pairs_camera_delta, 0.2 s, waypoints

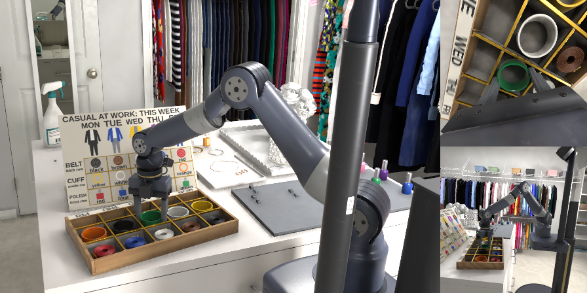R -194 197 1296, -2 94 34, 97 9 -21, 65. Base. Camera 1592, 3 -94 -34

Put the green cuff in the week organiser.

position x=+0 y=+6 z=+2 rotation rx=-0.4 ry=+0.0 rz=+0.2 grip=-9 | base forward=+0 left=-1 turn_left=+0.0
